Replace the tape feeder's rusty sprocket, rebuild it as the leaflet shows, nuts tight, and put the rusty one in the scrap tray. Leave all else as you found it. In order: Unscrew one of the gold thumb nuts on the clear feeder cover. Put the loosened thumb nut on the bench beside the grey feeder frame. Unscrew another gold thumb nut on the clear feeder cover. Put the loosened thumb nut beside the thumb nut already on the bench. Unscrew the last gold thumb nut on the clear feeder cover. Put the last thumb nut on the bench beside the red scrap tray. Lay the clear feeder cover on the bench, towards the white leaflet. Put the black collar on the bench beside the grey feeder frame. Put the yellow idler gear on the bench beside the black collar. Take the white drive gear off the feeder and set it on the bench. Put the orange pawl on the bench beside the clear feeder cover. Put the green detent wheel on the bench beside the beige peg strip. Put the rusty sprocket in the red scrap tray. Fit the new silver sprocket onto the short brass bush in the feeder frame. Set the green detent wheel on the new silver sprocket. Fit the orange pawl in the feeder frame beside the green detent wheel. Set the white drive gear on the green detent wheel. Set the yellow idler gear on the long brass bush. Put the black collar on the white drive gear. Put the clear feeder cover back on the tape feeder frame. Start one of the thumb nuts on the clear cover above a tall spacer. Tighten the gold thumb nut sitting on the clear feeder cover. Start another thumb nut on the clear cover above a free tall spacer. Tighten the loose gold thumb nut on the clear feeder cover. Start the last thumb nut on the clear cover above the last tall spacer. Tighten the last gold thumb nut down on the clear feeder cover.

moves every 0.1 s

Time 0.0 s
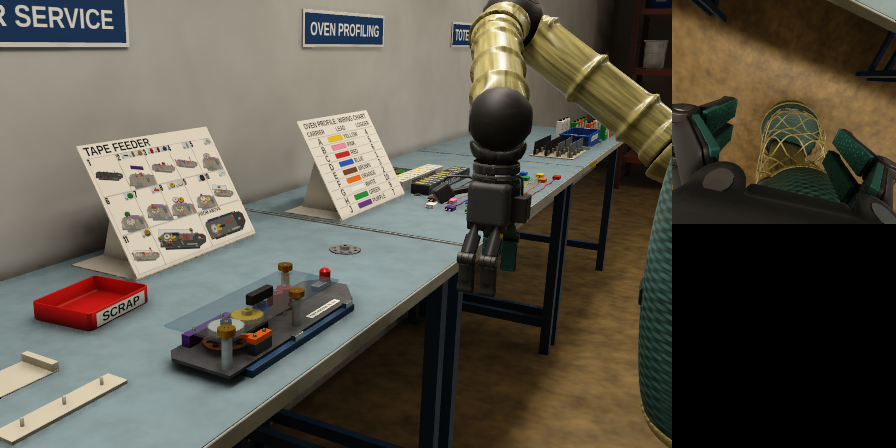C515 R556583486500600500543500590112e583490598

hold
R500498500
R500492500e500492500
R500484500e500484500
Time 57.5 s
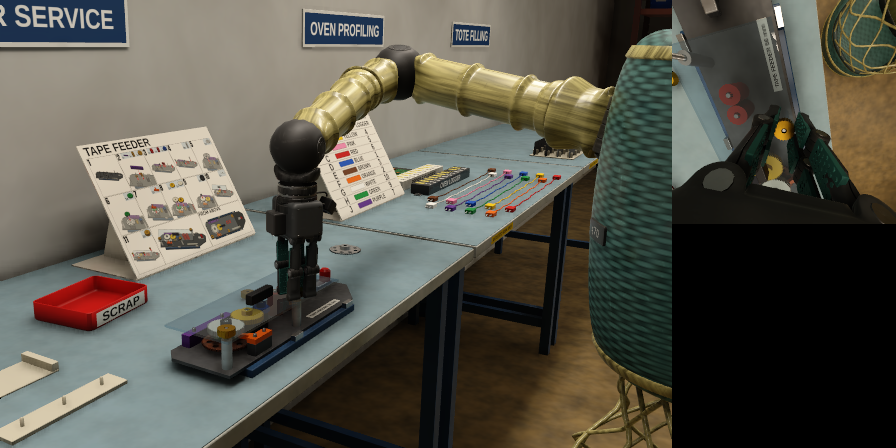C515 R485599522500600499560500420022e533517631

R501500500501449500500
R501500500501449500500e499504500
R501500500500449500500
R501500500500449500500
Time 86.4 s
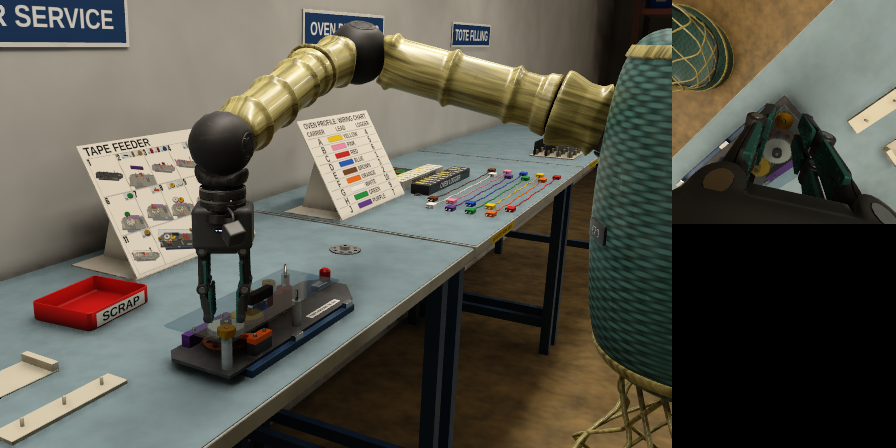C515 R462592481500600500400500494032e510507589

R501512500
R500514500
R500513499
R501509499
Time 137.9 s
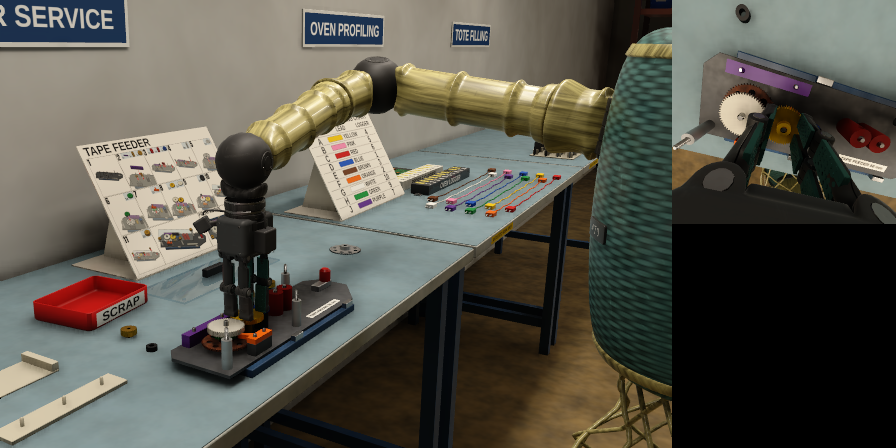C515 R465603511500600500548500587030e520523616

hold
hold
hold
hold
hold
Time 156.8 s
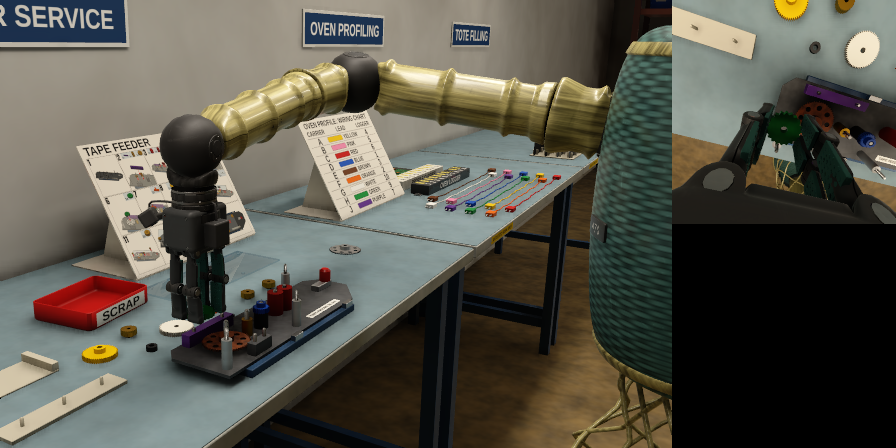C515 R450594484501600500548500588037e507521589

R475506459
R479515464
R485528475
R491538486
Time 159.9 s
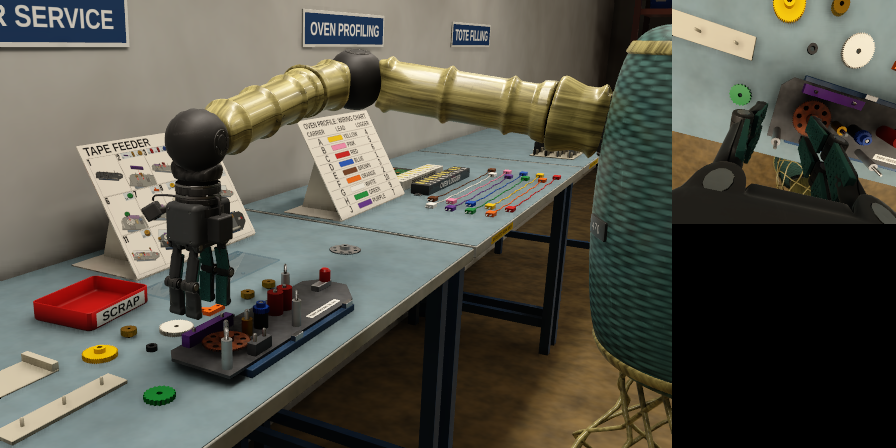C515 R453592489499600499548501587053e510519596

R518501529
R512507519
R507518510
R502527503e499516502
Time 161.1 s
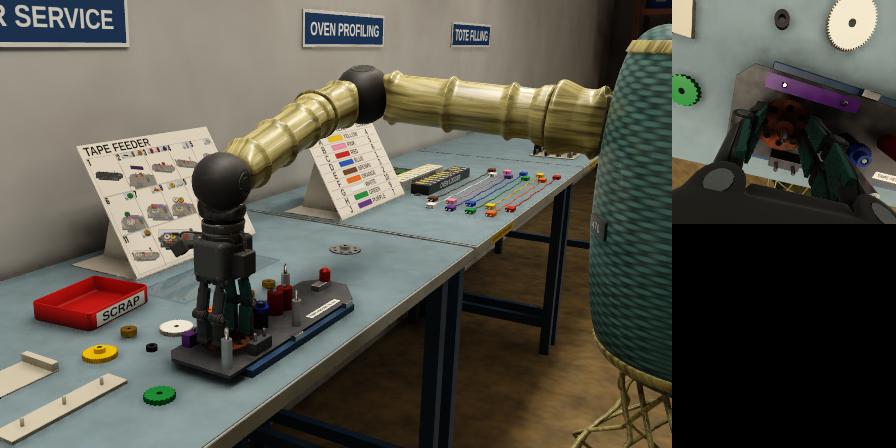C515 R459608499500600500548500587053e513527605

R500500499500500500460
hold
hold
R500499500
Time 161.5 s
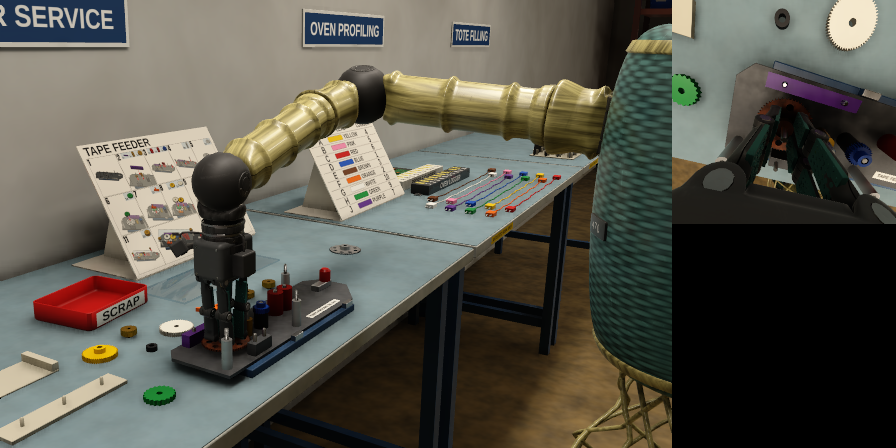C515 R459608499500600500548500587019e513527605

hold
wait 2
R500499500500500500490
hold
hold
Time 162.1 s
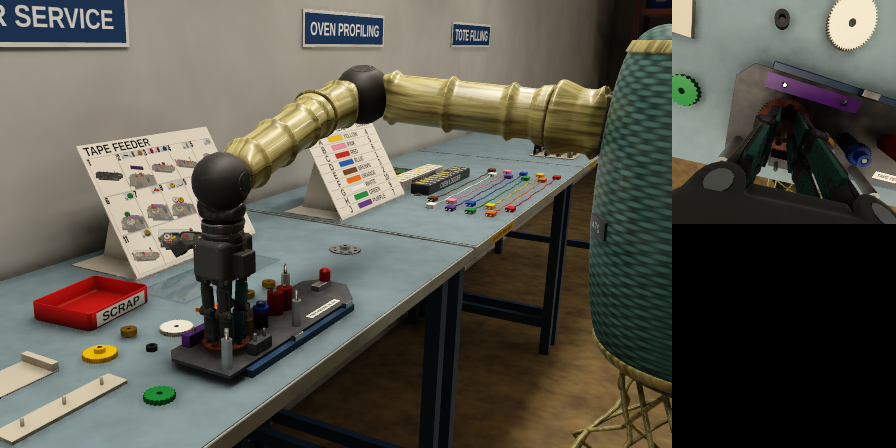C515 R459608499500600500548500587019e513527605

hold
hold
R500494499
R500487499
R500478499
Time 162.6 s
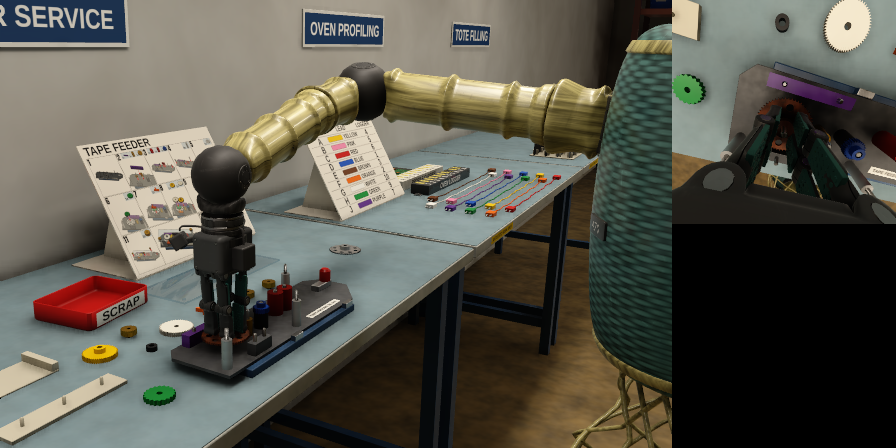C515 R459605499500600500548500587019e513526605

R499473500
R497474502
R493480504
R487489510
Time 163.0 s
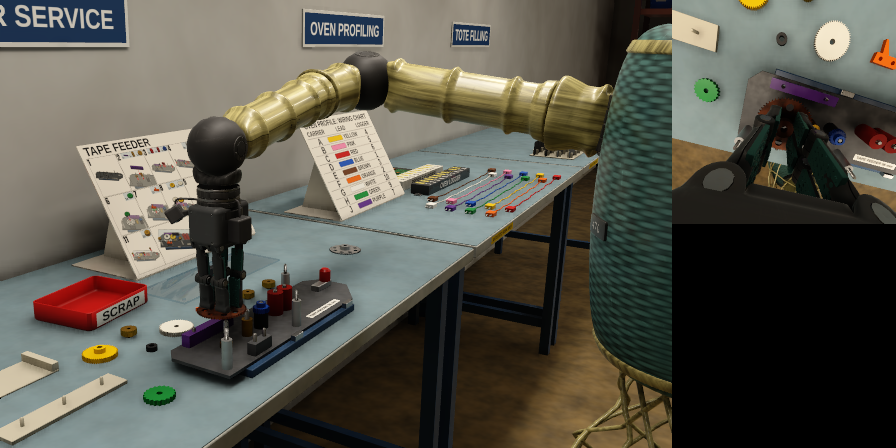C515 R456595500500600500548500588019e514520605

R479496516
R470500522
R463502527e500507501
R460502529e500508501
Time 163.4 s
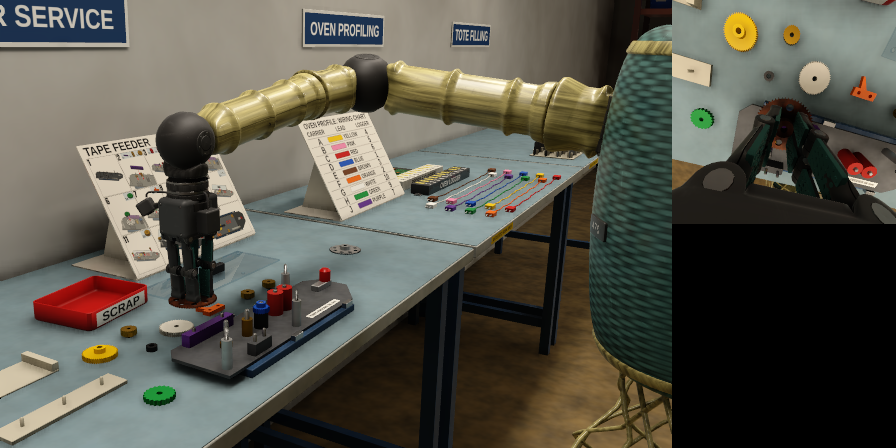C515 R442595510501600500548500587019e514522606

R459502530e498507498
R459501530
R460502530501500501500
R459501530
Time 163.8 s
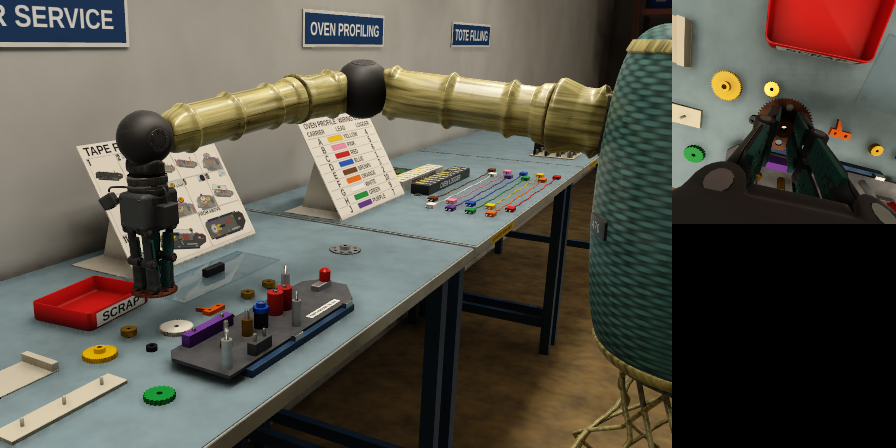C515 R423596523501600500548500588019e513524604

R459501530
R459502530
R459502530
R459501528
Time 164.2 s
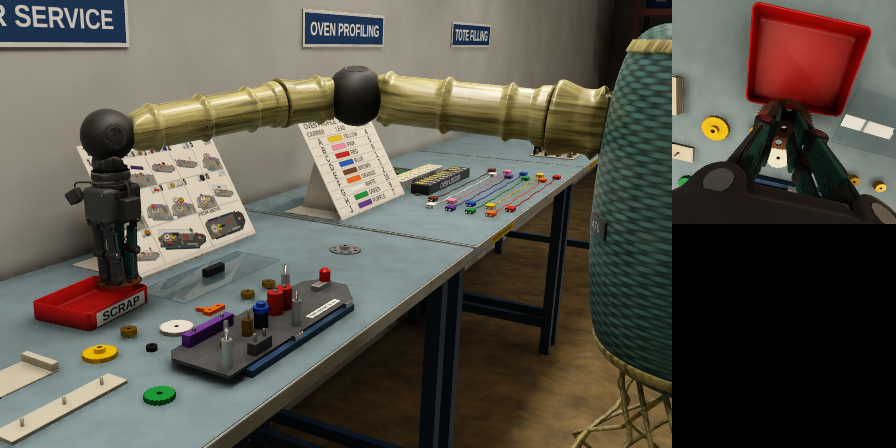C515 R404597536501600499548500587019e509527596

R462501527
R470502522
R477505516
R486508509
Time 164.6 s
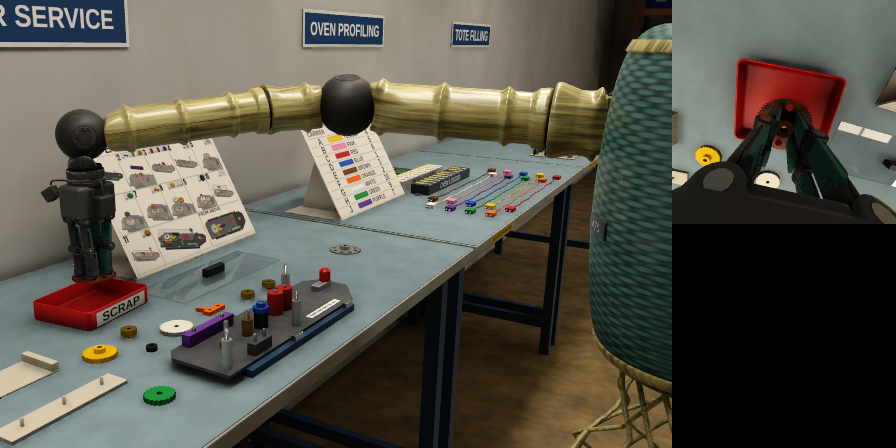C515 R392599544501600499548500587019e505531586

R494509503
R499506500
hold
hold
hold
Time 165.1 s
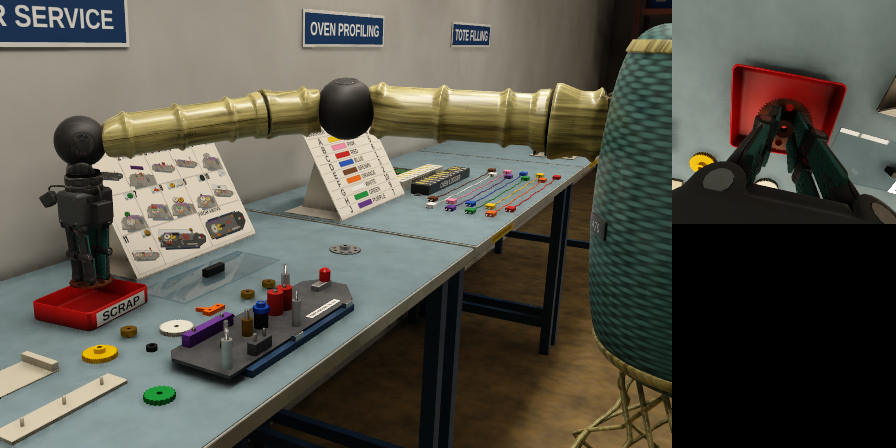C515 R391601545500600500548500587019e505532584

hold
R500506499
R500514499
R500524499
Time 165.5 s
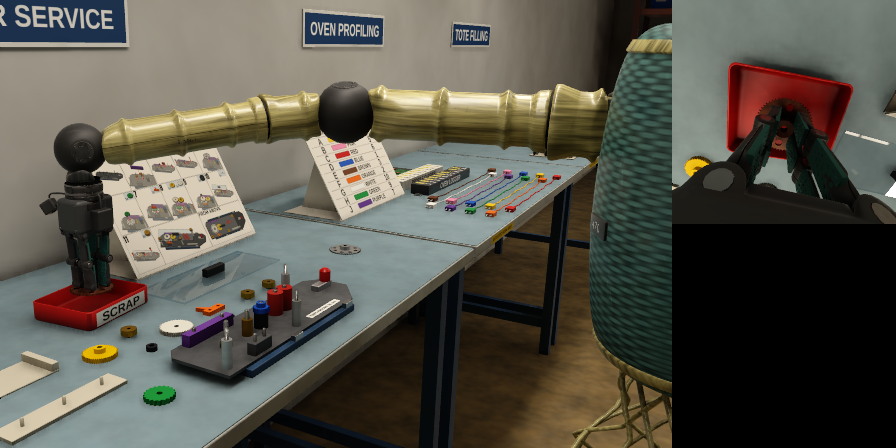C515 R391606544500600500548500588019e504534584

R500528500
R501523500
R501514500
R500505500
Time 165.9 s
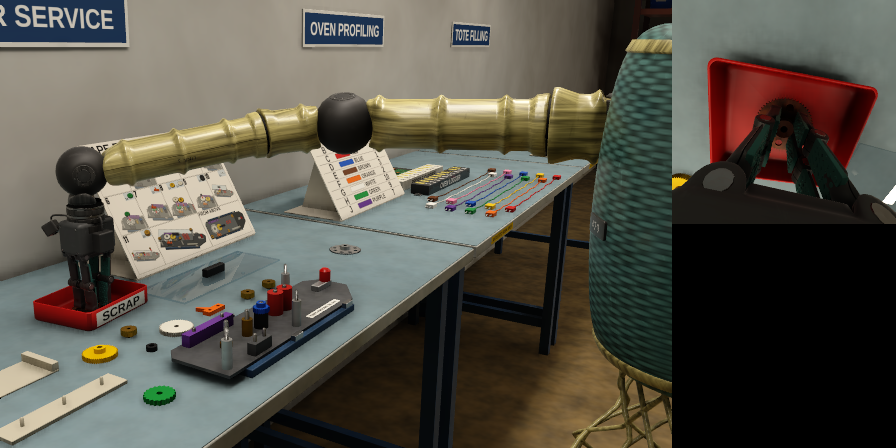C515 R391614544500600500548500588019e504539583

hold
hold
R500501500501500500515
R500500500
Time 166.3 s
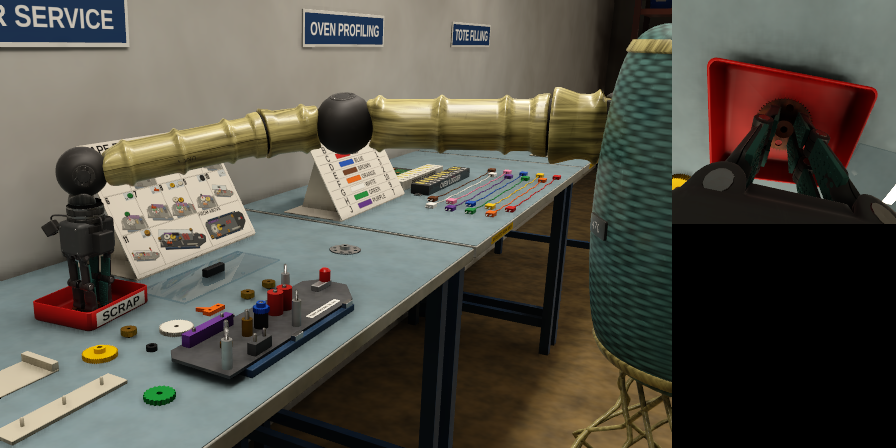C515 R391615544500600500548500588029e504539582

hold
R501497500
R501492500
R501486500
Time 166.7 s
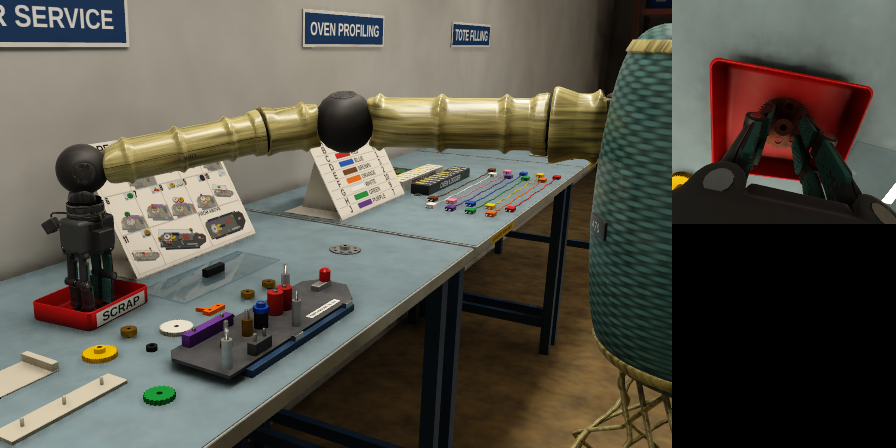C515 R391612544500600500548499588034e504539583

R505481503
R511480509
R520487517
R528496524499500500500
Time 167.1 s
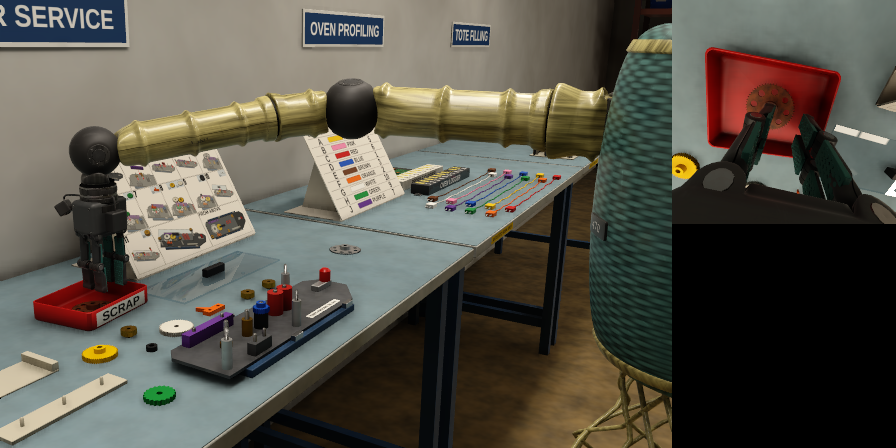C515 R397606550500600501548499588034e507533592

R536500530
R541500533
R544499535
R544499535
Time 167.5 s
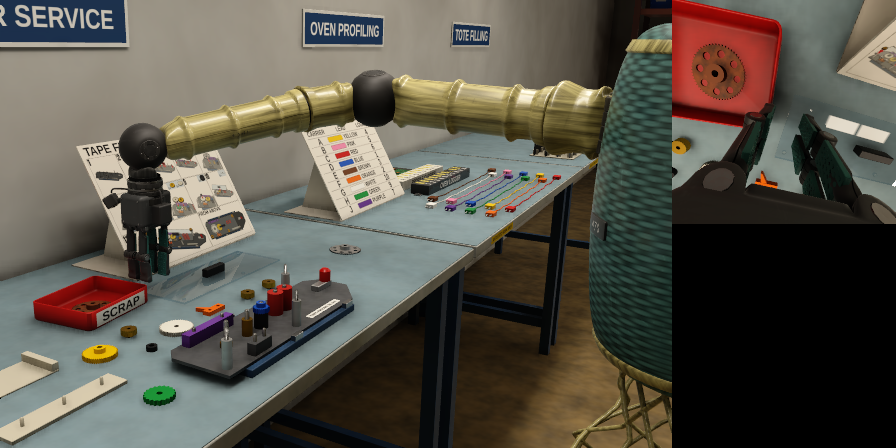C515 R414606566499600500548500588034e520530616

R544500535
R544500535
R543500535
R544499535
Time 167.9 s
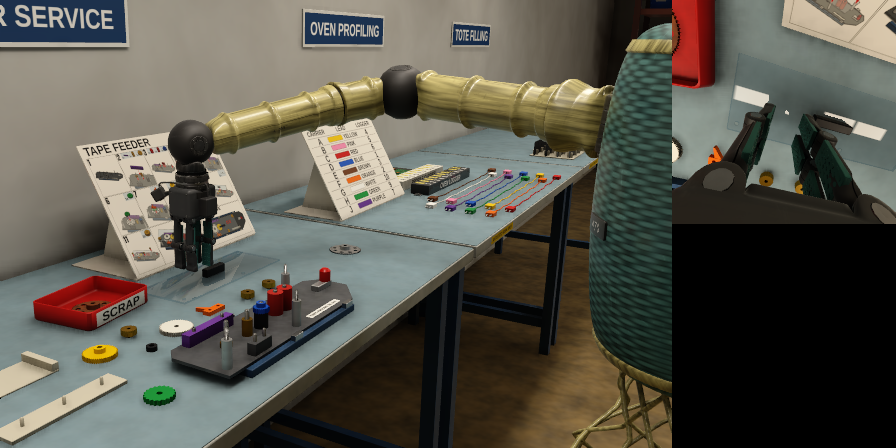C515 R432606582499600500548500588034e535528636

R544500536e542502536
R544500536e542503533
R543500535e544503531
R543499535
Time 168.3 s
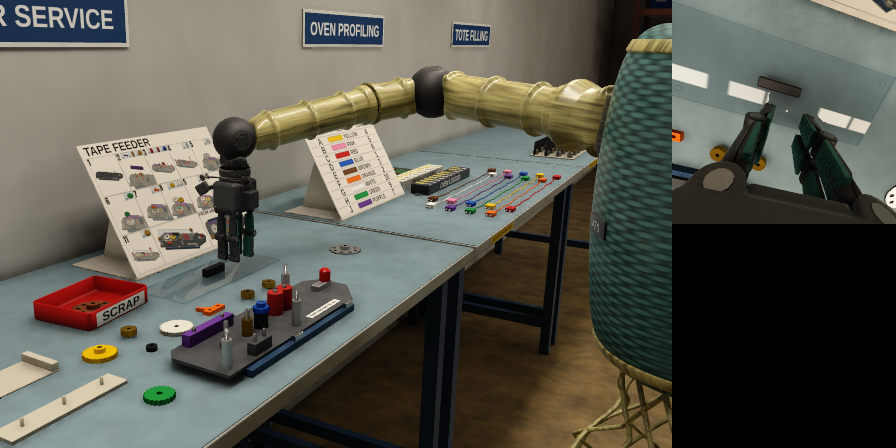C515 R450606599499600500548500588034e554528652

R543499535
R544499535
R544500535
R543500535
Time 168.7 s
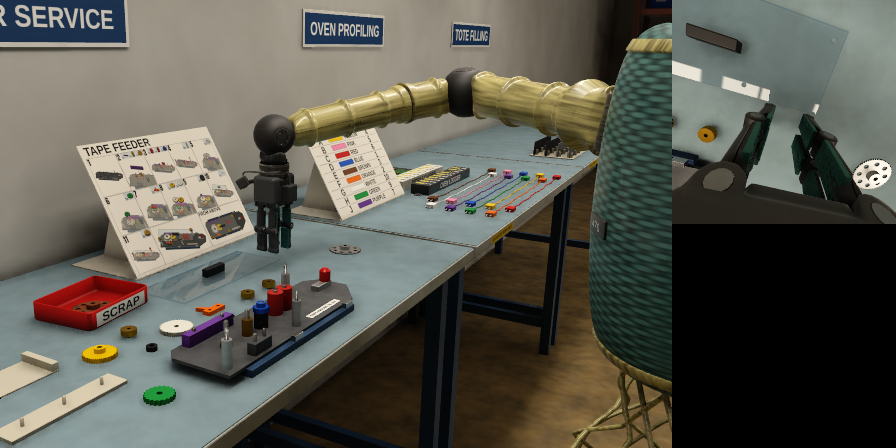C515 R469606615499600500548500588034e575529664

R542499535
R543499535
R544500535
R543500534
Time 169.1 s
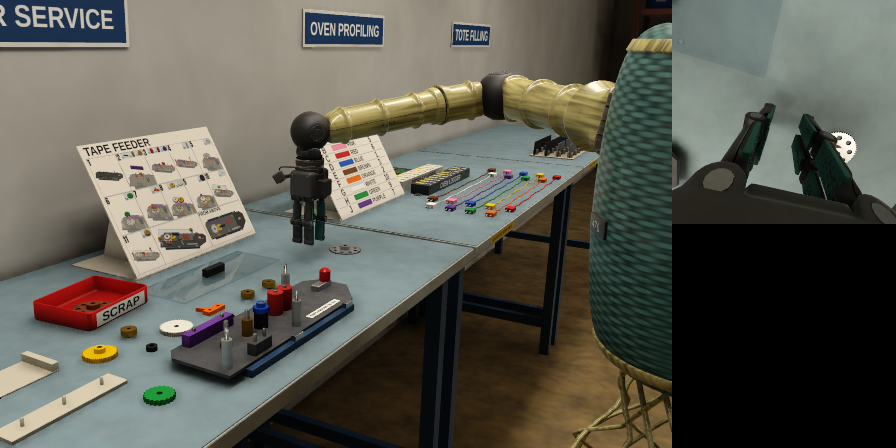C515 R487606632499600500548500588034e597531672

R542499534
R540499533
R534501527
R526503520
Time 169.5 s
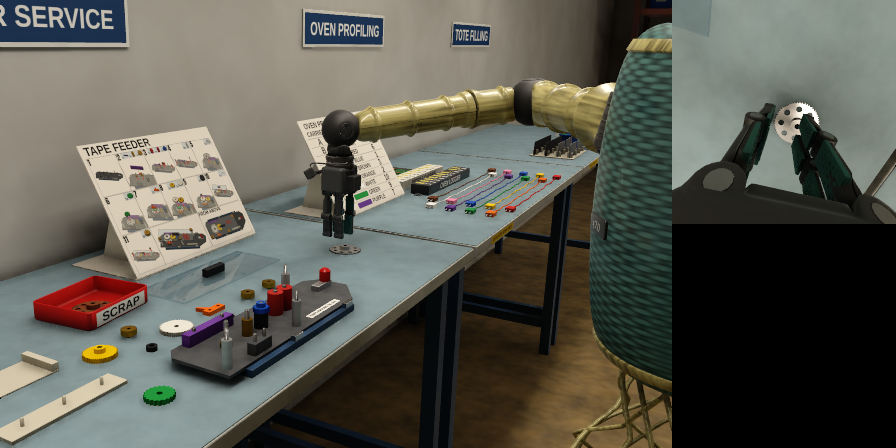C515 R502606646499600500548500588034e618535675

R515507512
R507510505
R502507501
hold
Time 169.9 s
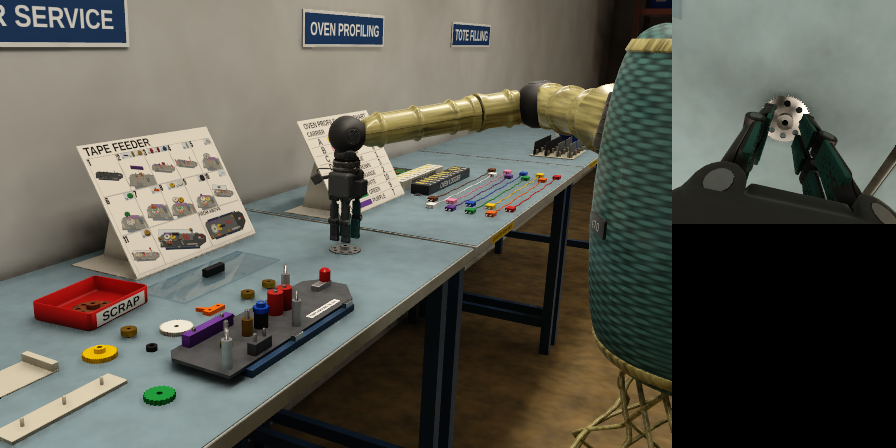C515 R505610649500600500548500588034e622536676

R500499498
hold
hold
hold
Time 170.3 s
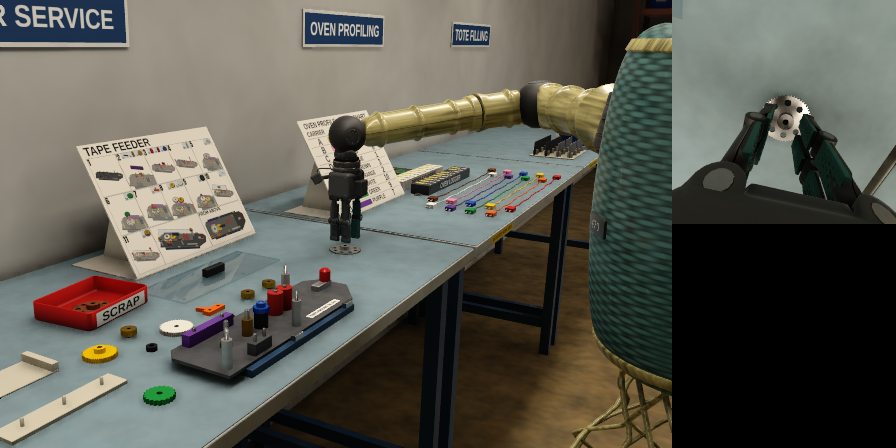C515 R505610649500600500548500588034e622536676

hold
R501505500e501508500
R501510501
R501512502
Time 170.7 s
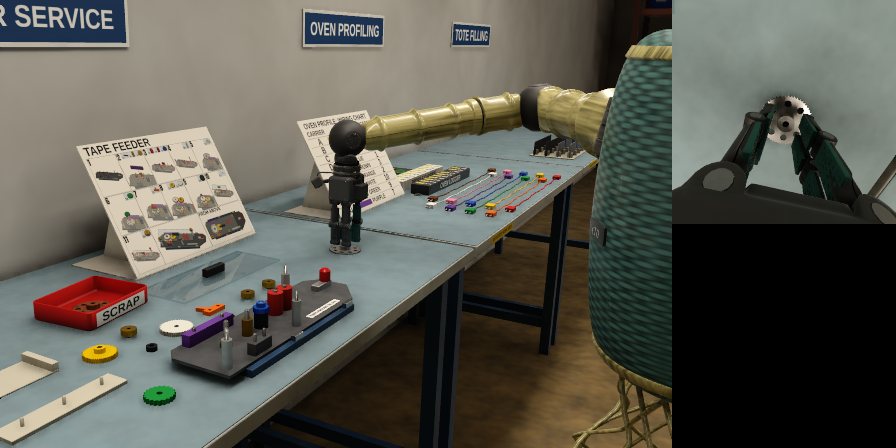C515 R505613649500600500548500588034e622538676

R500511501
hold
R500501499
hold
hold
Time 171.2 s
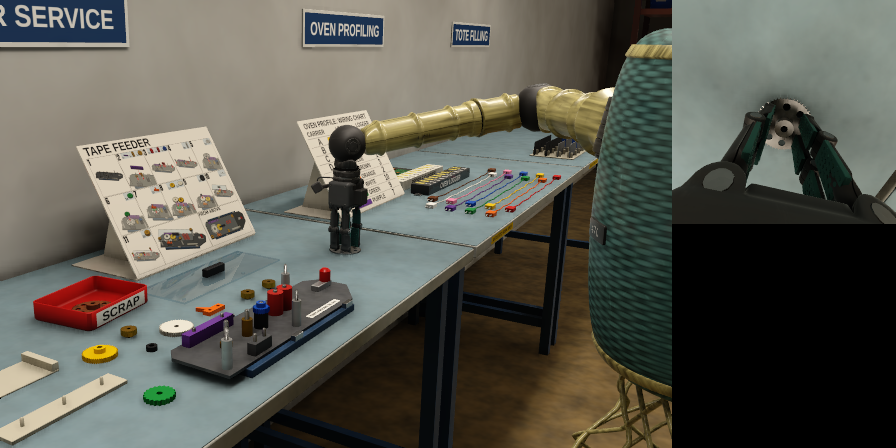C515 R505615649500600500548500588034e622538676

hold
hold
R500499498
hold
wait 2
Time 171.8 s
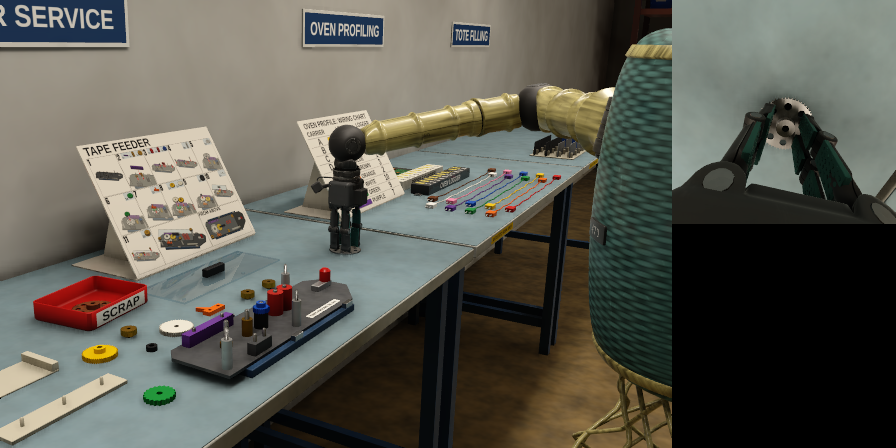C515 R505615649500600500548500588034e622538676

R500500500500500500478
hold
R500499499
hold
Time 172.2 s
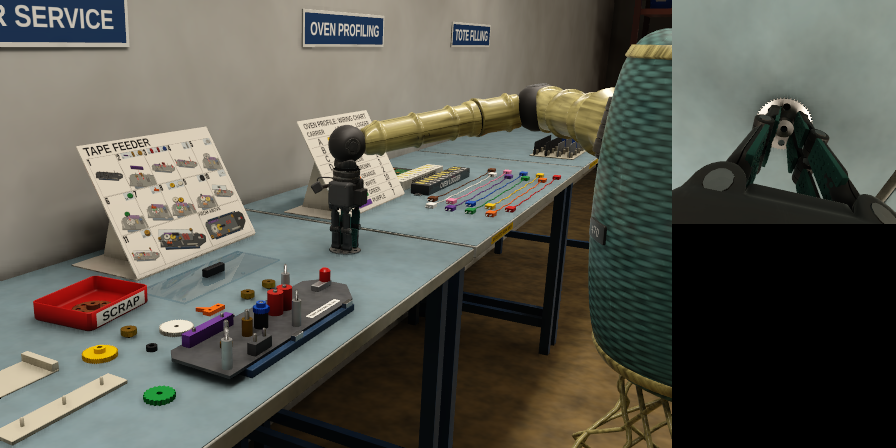C515 R505615649500600500548500588020e622538676

hold
hold
R500499499500500500490
hold
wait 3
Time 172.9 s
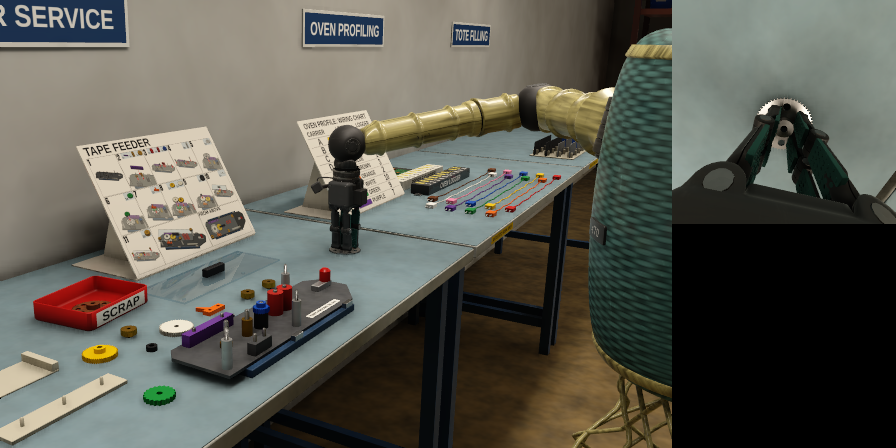C515 R505615649500600500548500588019e622538676

R500493499
R500484499
R500471498
R498460494
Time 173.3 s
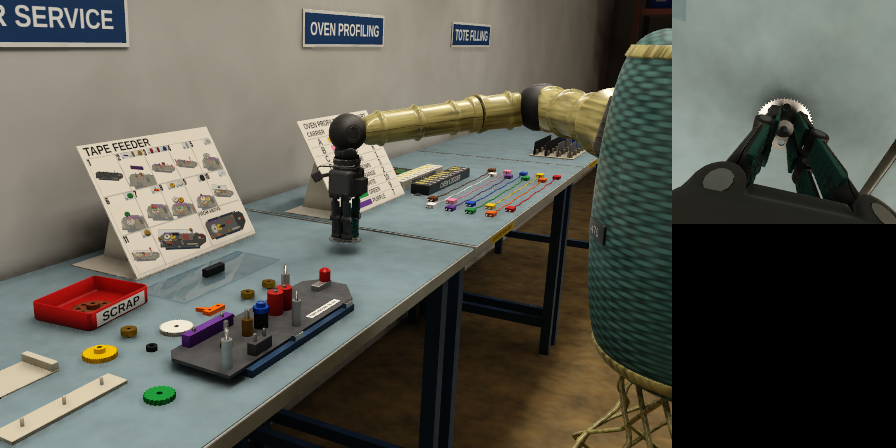C515 R505606649499600500548500588019e623538676

R494458484
R489462471
R485475459
R483488451
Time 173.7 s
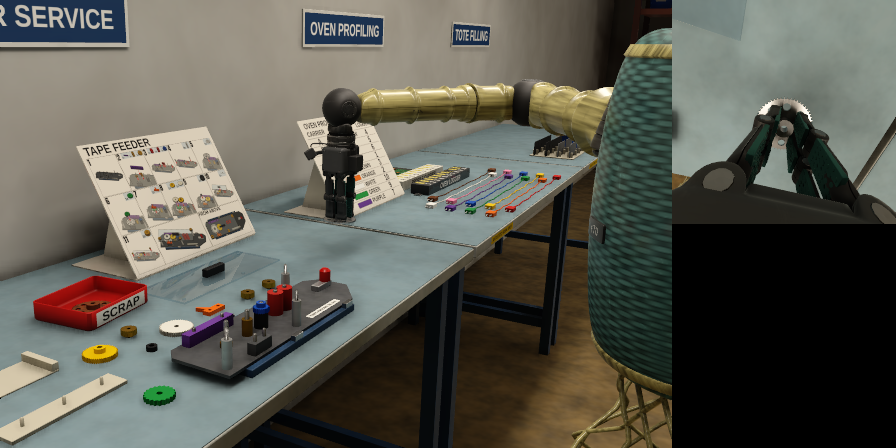C515 R501593635500600500548500588019e617535675

R481495448
R481498447
R482500447
R482500449e464493493
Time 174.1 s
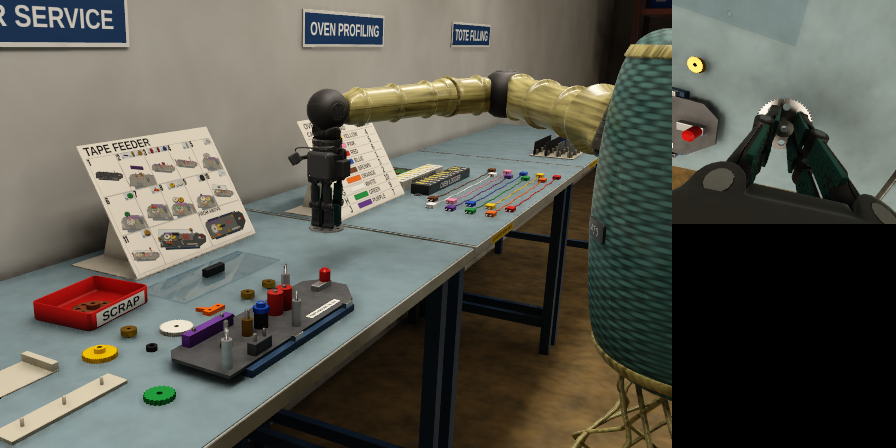C515 R494593612500600501548499588019e600530673

R482499450e461496491
R482500451
R482501451
R481500449
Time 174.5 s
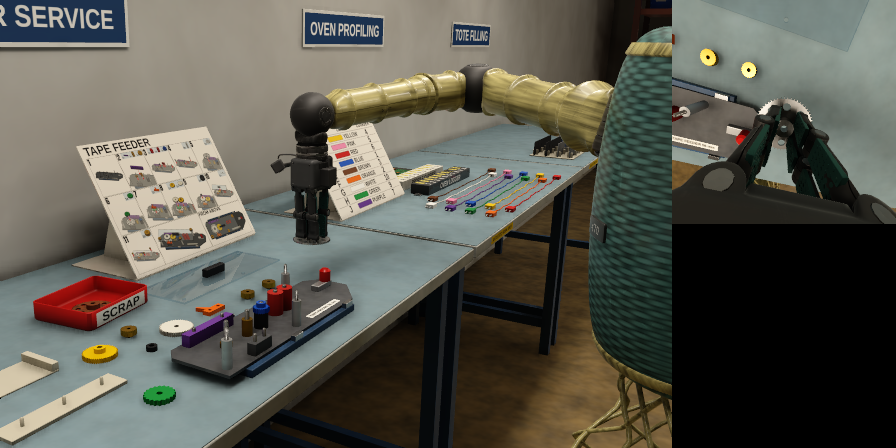C515 R487593590500600501548499588019e582527667

R481498448
R482499448
R482499449
R482500450e458495476
